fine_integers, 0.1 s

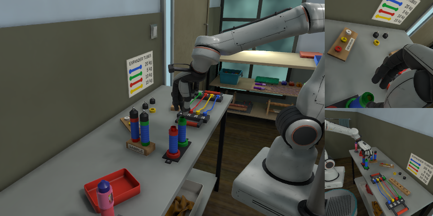R 455 118 169, 2 2 -100, 84 -54 1, 40, tips 21 36 177, 34 98 178, 9 97 178, -14 57 93, -31 55 84. Base. Camera -74 828 567, 61 -68 -41, -75 -66 -1
45489,11791,16947,-27527,-15082,-421,4035,2143,3575,17678,3364,9761,17788,863,9718,17767,-1403,5724,9332,-3060,5548,8423,0,0,0

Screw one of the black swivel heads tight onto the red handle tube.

45747,11654,17260,-27532,-15075,-425,4107,2151,3480,17679,3361,9769,17786,861,9822,17765,-1406,5730,9353,-3051,5583,8394,-6,4,0
